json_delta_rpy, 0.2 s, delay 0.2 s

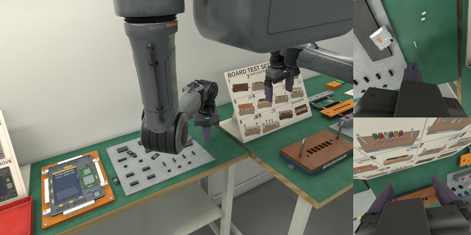R 239 -351 175, 1 -20 -98, -4 -98 20, 94. L 294 -36 39, 0 0 -100, -48 -88 0, 2. Base. Camera -362 405 587, 78 -38 -49, -46 -89 -6

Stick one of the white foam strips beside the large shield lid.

{"left": {"position": {"x": 6.0, "y": 51.3, "z": -0.2}, "rotation": {"roll": 0.3, "pitch": 0.2, "yaw": 3.5}, "grip": 0.06}}
